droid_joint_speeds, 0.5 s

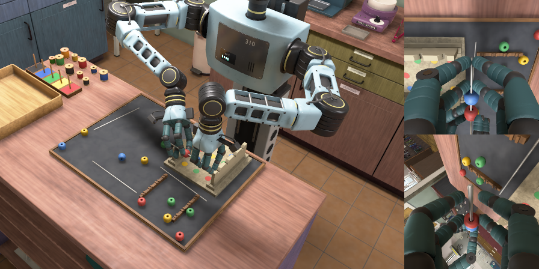R joints 98 29 -104 112 -136 39 94, 520 77 132, 56 60 -57, -71 -1 -70, 16, tips 19 -16 131, 19 16 131, -19 17 131, -19 -17 132. L joints 95 37 -84 89 -88 101 51, 515 173 143, 0 5 -100, 100 0 0, 0, tips 19 8 131, 19 -8 131, -19 -8 131, -19 8 131. Torso joints 684. Base. Camera 1174 576 949, -62 -41 -67, -61 79 8

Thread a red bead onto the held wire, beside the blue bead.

[-0.01, -0.02, 0.01, -0.02, 0.00, 0.01, 0.00, 0.86, 0.000, 0.000, 0.000, 0.000, 0.000, 0.000, 0.000, -0.002, 0.000, 0.000, 0.000, 0.000, 0.00, 0.00, 0.00, 0.00, 0.00, 0.00, 0.00, 1.00, 0.000, 0.000, 0.000, 0.000, 0.000, 0.000, 0.000, 0.000, 0.000, 0.000, 0.000, 0.000, 0.000, 0.000, 0.000, 0.000]
